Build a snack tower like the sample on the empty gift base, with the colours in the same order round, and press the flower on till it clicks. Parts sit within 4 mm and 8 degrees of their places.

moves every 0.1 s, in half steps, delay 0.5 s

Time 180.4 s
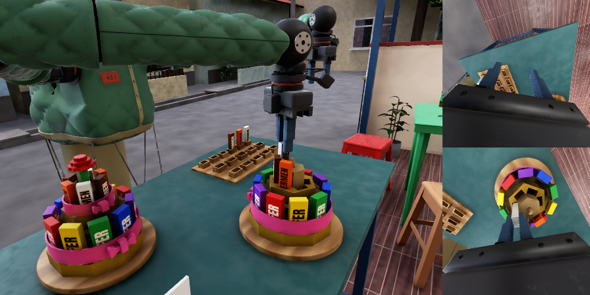C520 R532555390500600500536500407013e412491349 L588535506500600500537500407062e547497626

R496508500
R496506500
R496506500
R498504498
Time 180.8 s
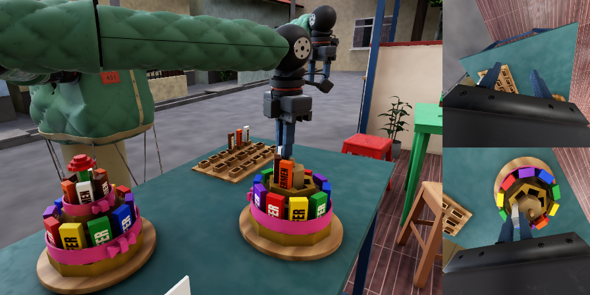C520 R532557390500600500536500407013e412492349 L588535506500600500537500407062e547497626

hold
R498500500
hold
hold
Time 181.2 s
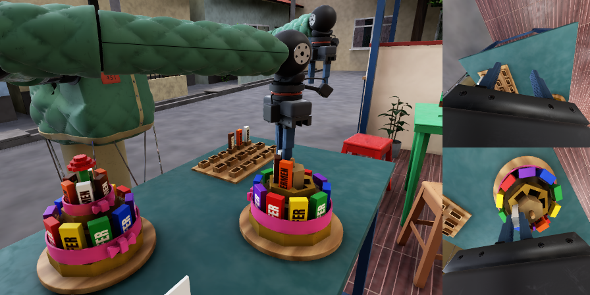C520 R532560390500600500536500407013e412494349 L588535506500600500537500407062e547497626

R498498500
hold
hold
hold
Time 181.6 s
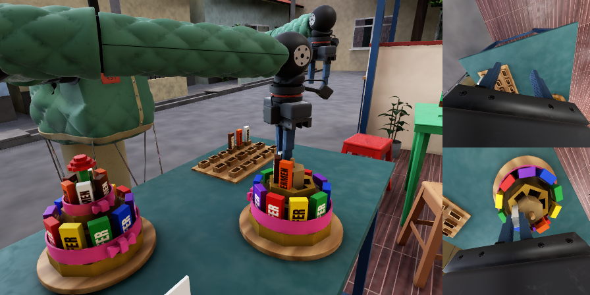C520 R532560390500600500536500407013e412494349 L588535506500600500537500407062e547497626

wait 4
R496498500500500500510
hold
hold
hold
R498492498
R498482498
R496470500
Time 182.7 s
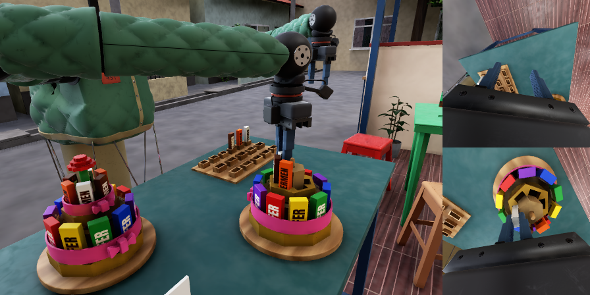C520 R532560390500600500536500407014e412494349 L588535506500600500537500407062e547497626

R496458504502498498500
R495452511502496500509
R492464521500494500500
R492480537500492500500
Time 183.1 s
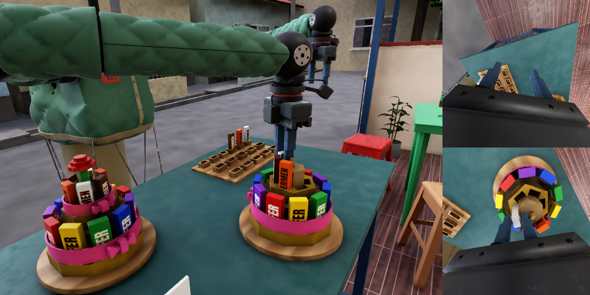C520 R532559390500600500536500407023e412493349 L588535506500600500537500407062e547497626

R490496555500492500500
R488506572500492500500
R484512586500490500500
R483512597500488500500
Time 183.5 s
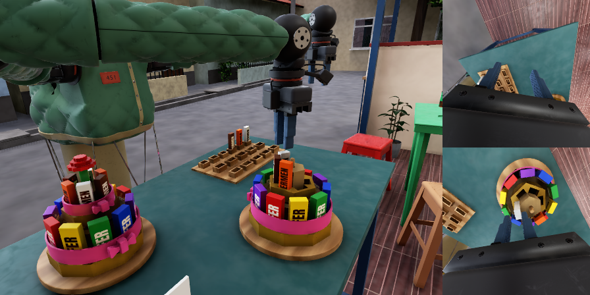C520 R532551393500600500539500408032e412490349 L588535506500600500537500407062e547497626

R482512603500488500500e543506523
R482514603500488500500e547504527
R482514603500488500500
R482512605502488500500
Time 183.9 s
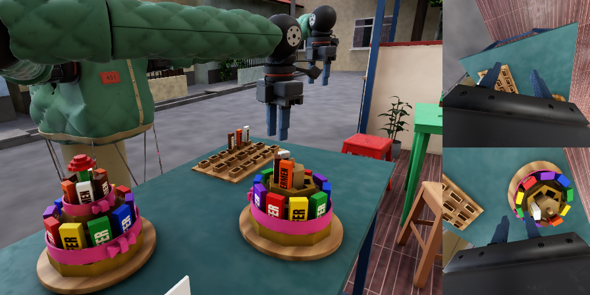C520 R530552407500600500545500410032e416490351 L588535506500600500537500407062e547497626

R482512605502488500500
R481512601500488500500
R481512601500488500500
R482512603502488500500
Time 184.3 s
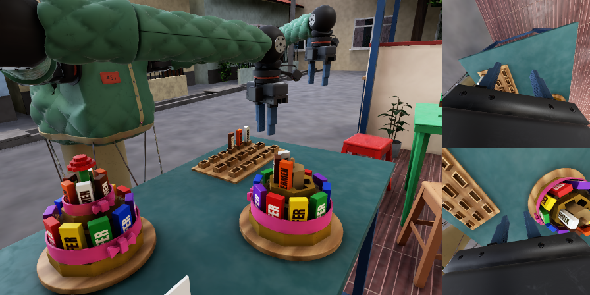C520 R526555429500600499552499415032e424490356 L588535507500600500537500407062e547497625

R482512603502488500500e560510548
R482514603500488500500
R481512601500488500500
R482512605502488500500
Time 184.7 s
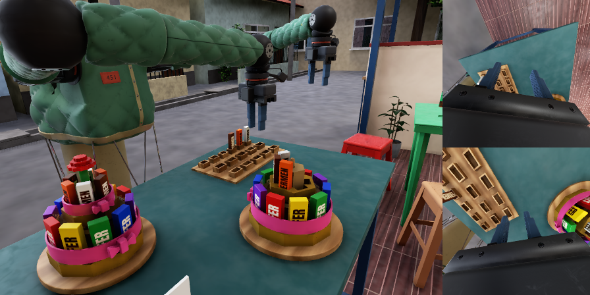C520 R523559452500600500560500420032e434491363 L588535506500600500537500407062e547497625

R482512603502488500500
R482514603500488500500
R484512592500490500500
R486510586500490500500
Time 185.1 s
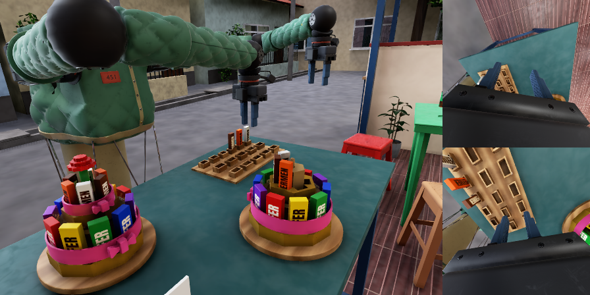C520 R520562474500600500567500426032e446492373 L588535507500600500537500407062e547496625

R486510570500492500500
R488514556502492498500
R490522537502494498500
R493528523500494500500
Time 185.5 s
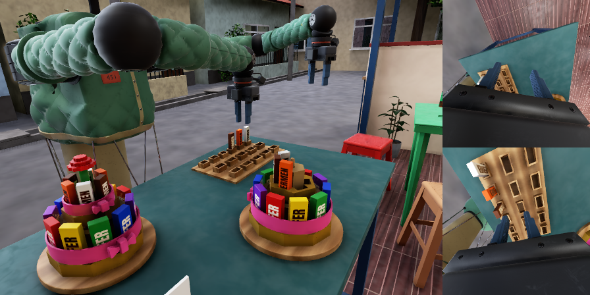C520 R517565496500600500573500432032e458494385 L588535507500600500537500407062e547496625

R495524511
R498516502
R498506500
hold
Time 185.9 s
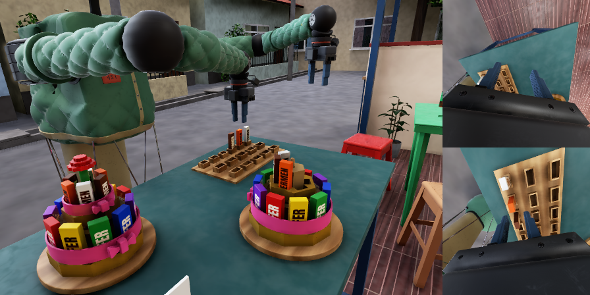C520 R515569508500600500577500436032e464497394 L588535506500600500537500407062e547496625

hold
R496498500
R496508498500498500500
R496520498
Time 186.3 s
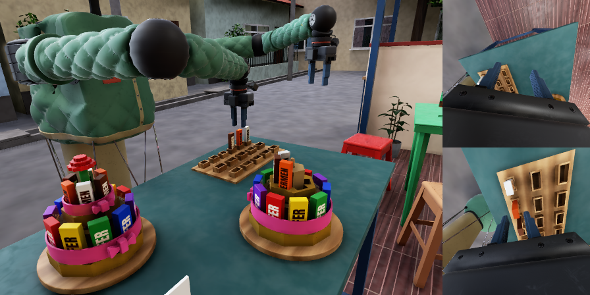C520 R515574510500600500578500437032e466499395 L588535506500600500537500407062e547496625

R498526500
R498526500e505520506
R496522500e502516504 Le505504489
R496512500e502514502
R498506500e502514504
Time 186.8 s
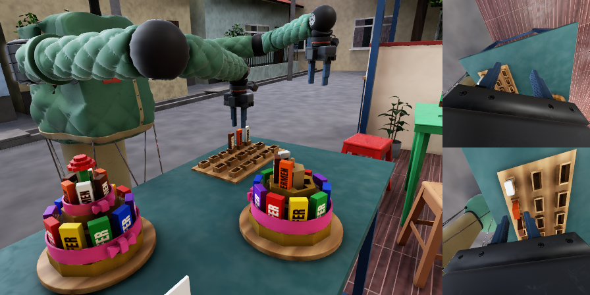C520 R515575510500600500578500438032e466501395 L588535507500600500537500407062e547496625

Re502506502
hold
R498496500500500498477
hold
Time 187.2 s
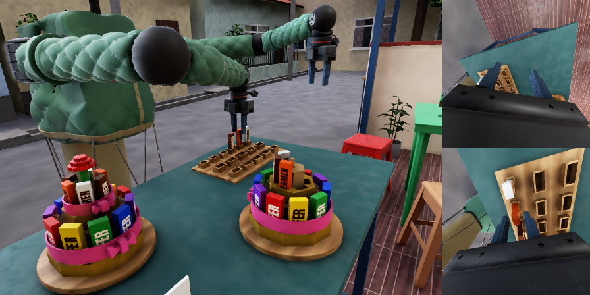C520 R515581510500600500578500438032e466503396 L588535506500600500537500407062e547496625

hold
hold
hold
R496496498
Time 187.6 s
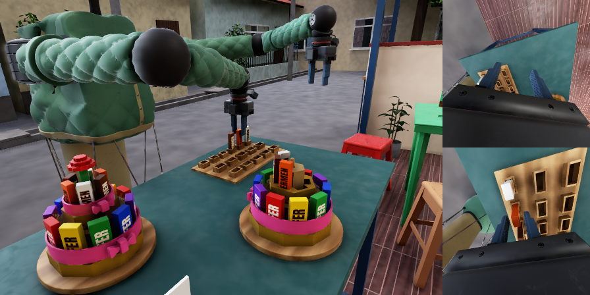C520 R515581510500600500578500438032e466503396 L588535506500600500537500407062e547496625

R496496498500500500495
hold
hold
R498482500
R498464500
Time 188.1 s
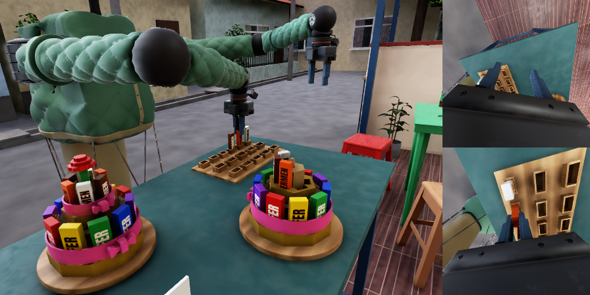C520 R515581510500600500578500438013e466503396 L588535506500600500537500407062e547496625

R498444498500506500500
R497432492500514500500
R500426480502522500500
R506428463500528500500
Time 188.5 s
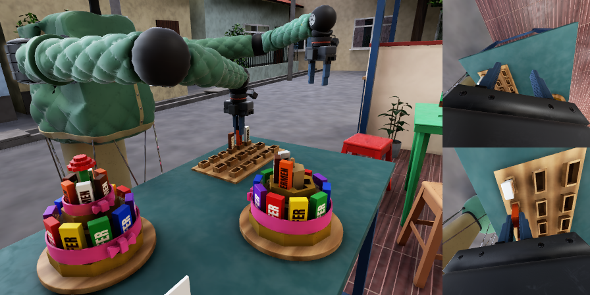C520 R515580510500600500578500438013e466502396 L588535506500600500537500407062e547496625

R512440442500530500500
R514456426500530500500
R518468407500532500500
R519474399500534500500e451492445
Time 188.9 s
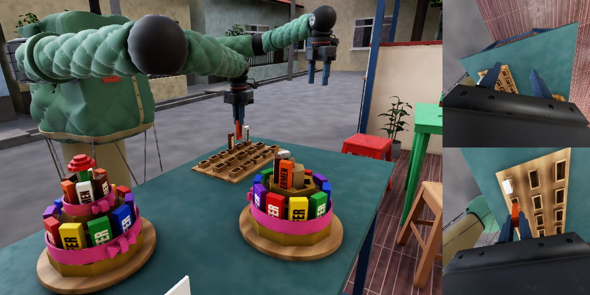C520 R515567508501600500572500431013e464495393 L588535507500600500537500407062e547496625

R520476393500534500500e450490447
R520476395500532500500
R520474395500532500500
R520476395498532500500
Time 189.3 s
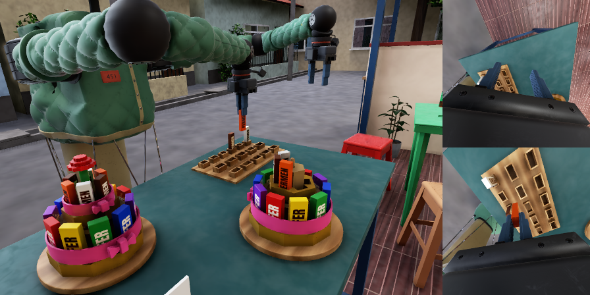C520 R518558493501600500555500416013e456490383 L588535506500600500537500407062e547496625

R520476395498534500500
R522476393500534500500
R522476393500534500500
R520476393500534500500
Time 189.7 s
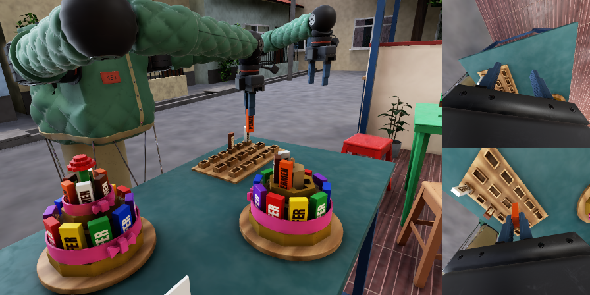C520 R523553470500600501532501405013e444487371 L588535506500600500537500407062e547496625

R518476395500532500500
R520476395500532498500e472496481
R520476395498532498500e478494486
R520476395498532500500e481496488
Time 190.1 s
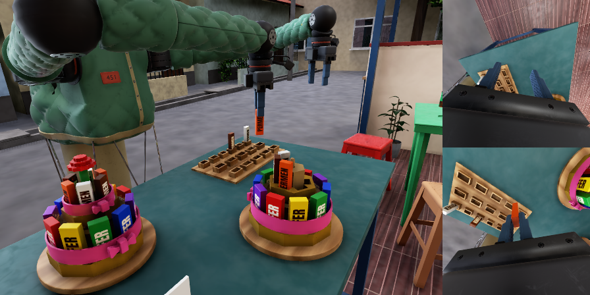C520 R528548447500600501508501400013e433486363 L588535506500600500537500407062e547496625

R520476395500532500500
R520476397500532500500
R518480407498530500500
R515486418498528498500
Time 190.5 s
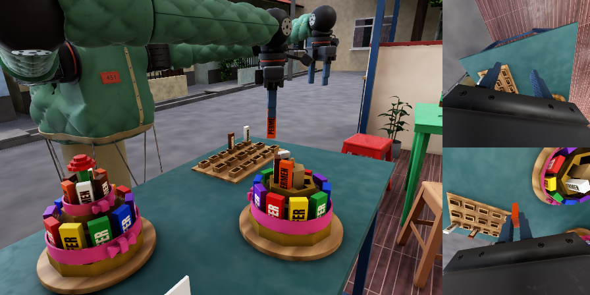C520 R533544425500600500484501401013e425484357 L588535506500600500537500407062e547496625

R510502432500528498500
R508520447500528500500
R504536465500524500500
R502542480500520500500
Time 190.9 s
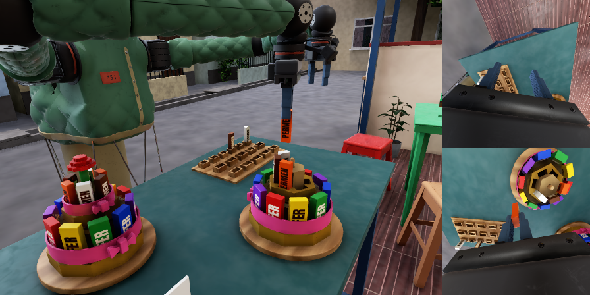C520 R538540403500600500461500408013e420483355 L588535506500600500537500407062e547496626

R499538490498514498500
R498530496498508498500
R494522497
R494516497
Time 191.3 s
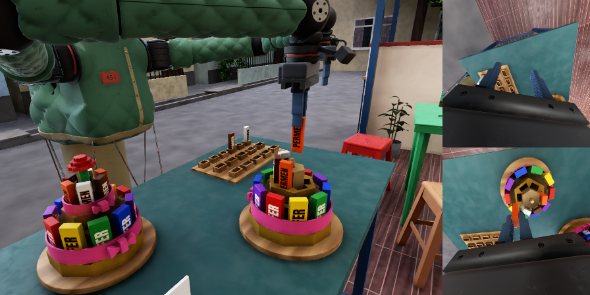C520 R540544391500600501444500417013e418485353 L588535506500600500537500407062e547496626

hold
hold
hold
hold
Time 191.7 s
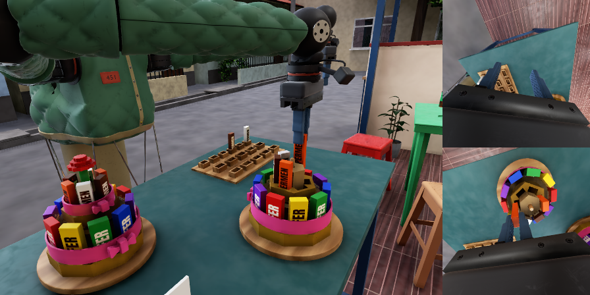C520 R540551390501600500438500422013e418489353 L588535506500600500537500407062e547496626

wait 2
R496500498
R494502497500502500500
R494506497
R496506498
R498508500
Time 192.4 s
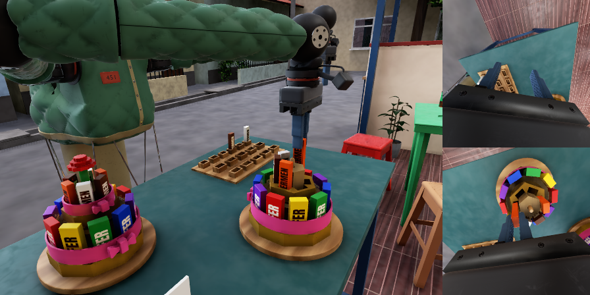C520 R540553390501600500438500422013e418489353 L588535506500600500537500407062e547496626

R498508500
R496508500
R496508500
R496508500
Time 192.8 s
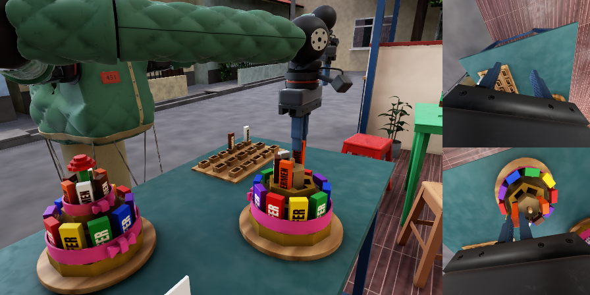C520 R540554389501600500437500422013e418490352 L588535506500600500537500407062e547496626

R498508500e515506508
R498508500
R498506500
R496508498
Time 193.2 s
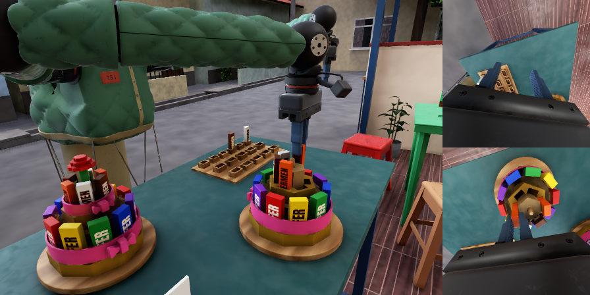C520 R540557389500600500437500422013e418491352 L588535506500600500537500407062e547496626

R496508498
R496506500
hold
R496496500
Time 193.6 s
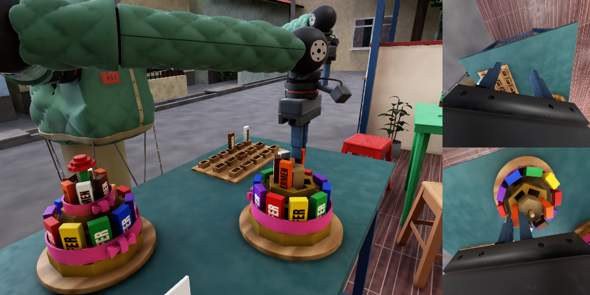C520 R540559389501600500437500422013e418491352 L588535507500600500537500407062e547497626

hold
hold
hold
hold
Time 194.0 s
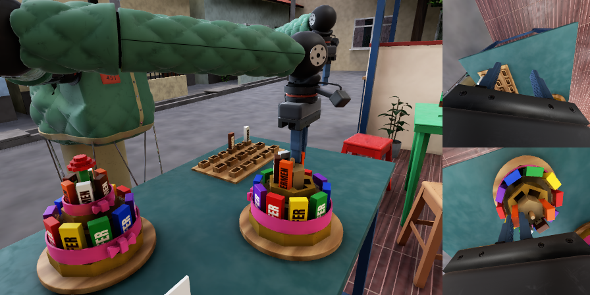C520 R540560389501600499437500422013e418492352 L588535506500600500537500407062e547497626

hold
R498498500500500500510
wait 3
R498492498
R496478498
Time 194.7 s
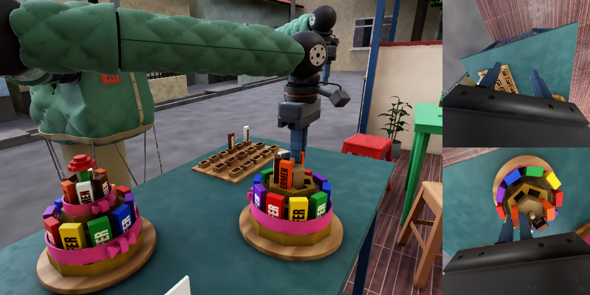C520 R540560389501600500437500422013e418492352 L588535506500600500537500407062e547497626

R496464500500498500500
R494454505500492500500
R493454513500486500509
R489468527500480500500
R485486544500476500500
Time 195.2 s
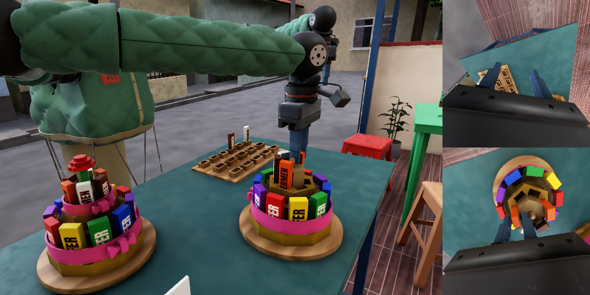C520 R540560389500600500437500422023e418491352 L588535506500600500537500407062e547497626

R479500563502474500500
R473508580502470500500
R468512592500466500500
R467512598500464500500
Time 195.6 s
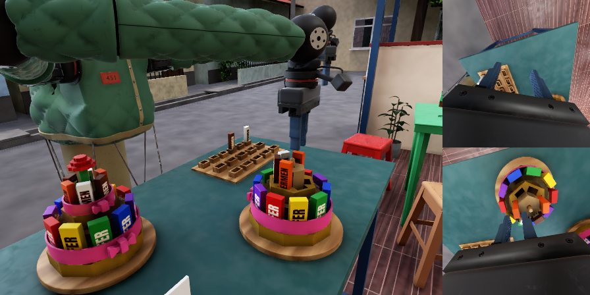C520 R539551391500600500443500418023e417488353 L588535506500600500537500407062e547497626

R465512603500462500500e532506518
R465514603500460502500
R467514602500462502500
R465516603502462500500
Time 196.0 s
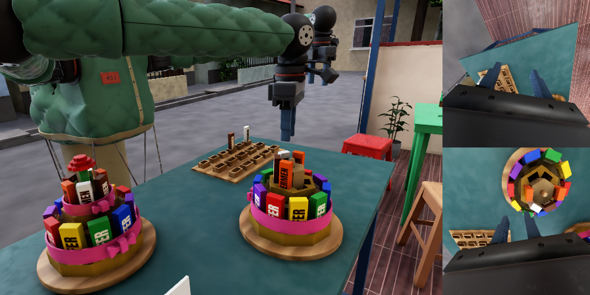C520 R535552406500600500462500408032e419488353 L588535506500600500537500407062e547497626

R465514601502462500500
R465514601500462500500
R467512598500462500500
R465514603502462502500e553510538
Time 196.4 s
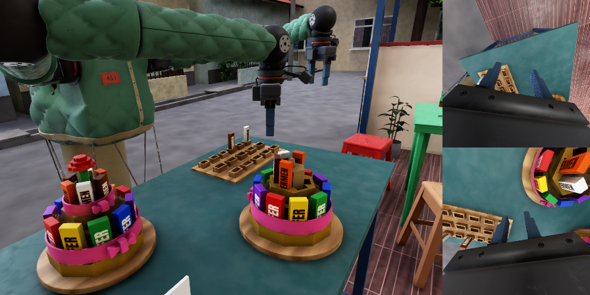C520 R528555427500600499489499401032e425489357 L588535507500600500537500407062e547497625

R467514600502462502500e553510540
R467512600500462500500e555514544
R465514603500462500500
R467512600502462500500
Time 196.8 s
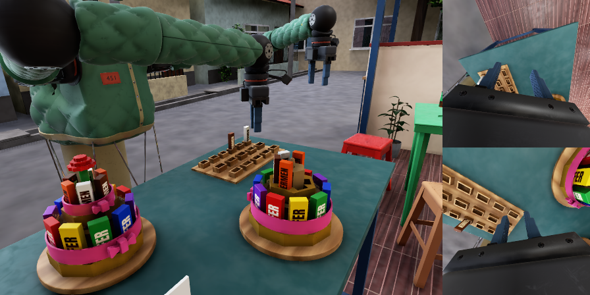C520 R521559449500600499517499402032e433491362 L588535506500600500537500407062e547497625

R468512594502464500500
R468512590500466500500
R472512576500472500500
R479516561502474500500
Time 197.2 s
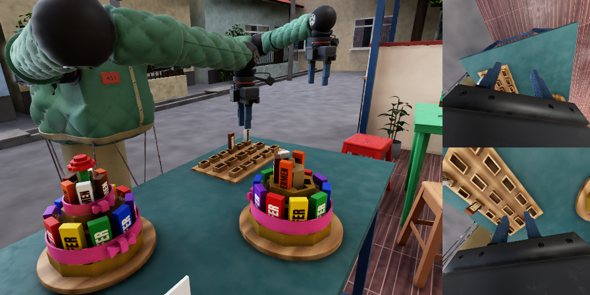C520 R515563471499600499545500411032e444492371 L588535507500600500537500407062e547497625

R485524542502476500500
R489528523500482500500
R493526509500488500500
R496518502
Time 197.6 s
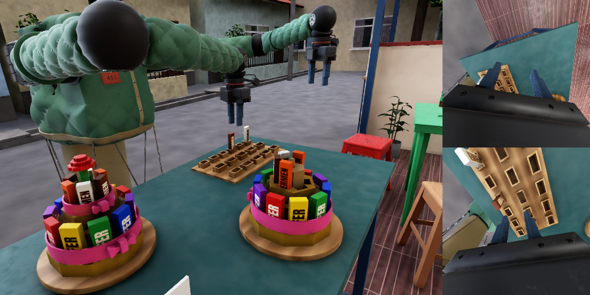C520 R509566491499600499566500425032e454494381 L588535506500600500537500407062e547497625

R498508500500498500500
hold
hold
R496508500502500498500
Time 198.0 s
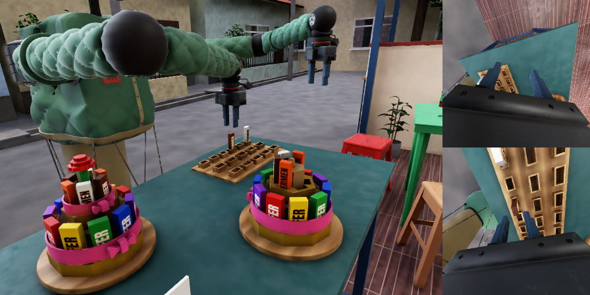C520 R506571499499600500577500436032e458498385 L588535506500600500537500407062e547497625

R496520500
R496526498
R498526498
R498522500
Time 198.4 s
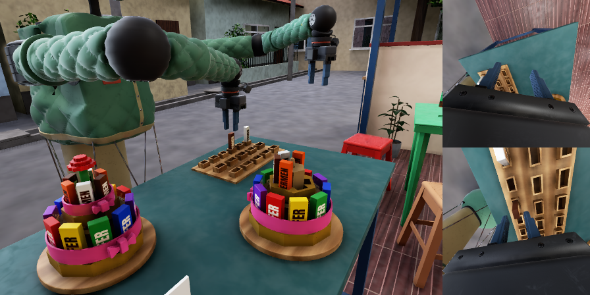C520 R506573499499600500578500437032e458499385 L588535506500600500537500407062e547497625

R498514500
hold
R496500500
R496498500500500500478
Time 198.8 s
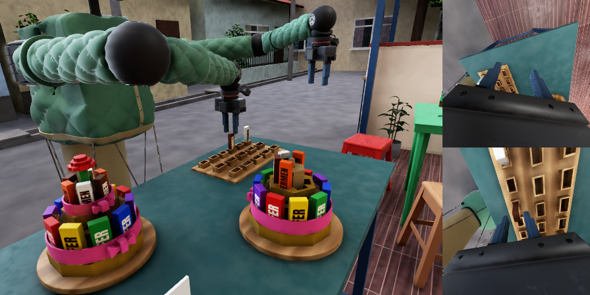C520 R506578499500600500578500437032e458502385 L588535506500600500537500407062e547497625

hold
hold
hold
R498496500500500498495
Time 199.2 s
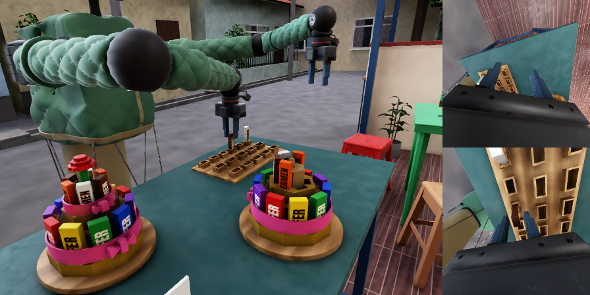C520 R506581499500600500578500437032e458504385 L588535507500600500537500407062e547497625

hold
hold
hold
R498482500e502492502 Le505502489
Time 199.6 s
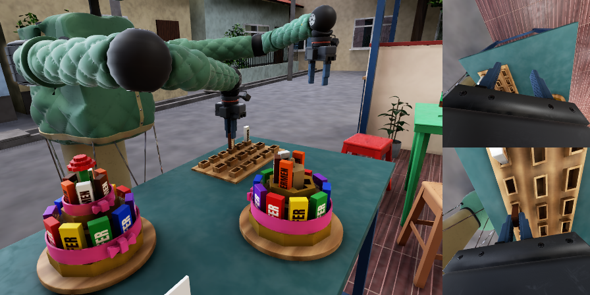C520 R506581499500600500578500437013e458504385 L588535506500600500537500407062e547497625

R498466498
R498452496500498500500
R499448490500496500500
R505450475500494500500
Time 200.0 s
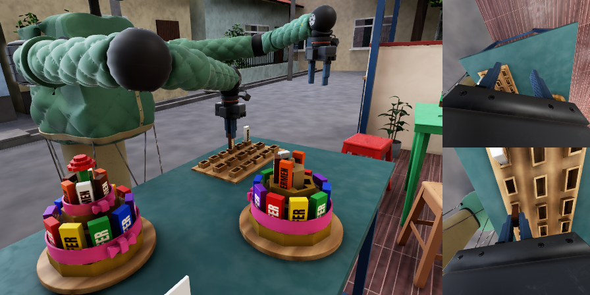C520 R506581499500600500578500437013e458503385 L588535506500600500537500407062e547497625

R511460458500494500500
R517468438500492502500
R523470421500492500500
R526468410500490500500
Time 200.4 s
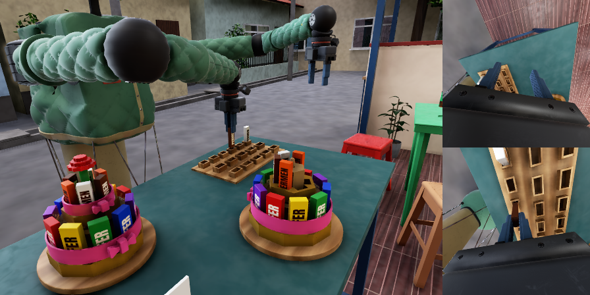C520 R507573498501600500579500439013e457498384 L588535507500600500537500407062e547496625

R528468406500490500500
R529466402500490500500
R529466402498488500500e455490461
R529466402498488500500e460488468
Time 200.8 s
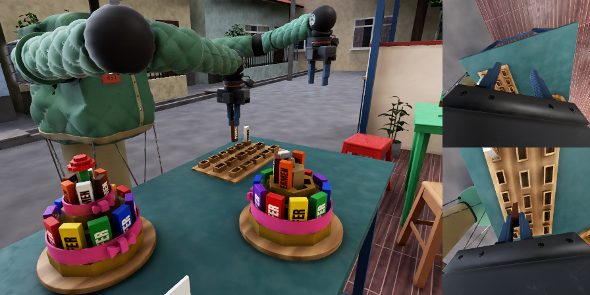C520 R511565486500600500582500443013e450494376 L588535506500600500537500407062e547496625

R529466402500490500500e463492472
R529466400500490498500
R529464400500490498500
R529466400500488500500
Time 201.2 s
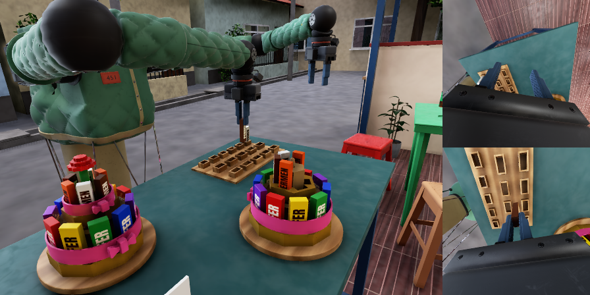C520 R517559465500600501587501450013e439492367 L588535506500600500537500407062e547496625

R527466404498488500500
R529466400498490500500
R529466404500490500500
R529466402500490500500e489498493
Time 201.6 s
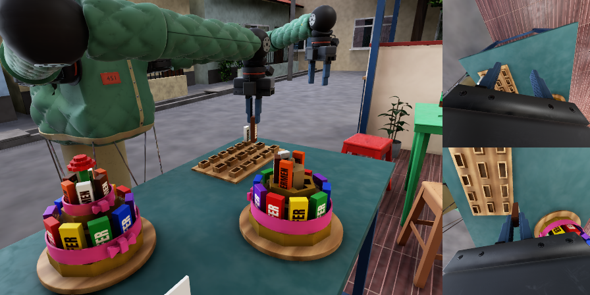C520 R524552444500600501590500457013e429489360 L588535506500600500537500407062e547497625

R527466404500490498500e494492497
R529464400498488498500
R529466402498488498500
R526470408500490500500
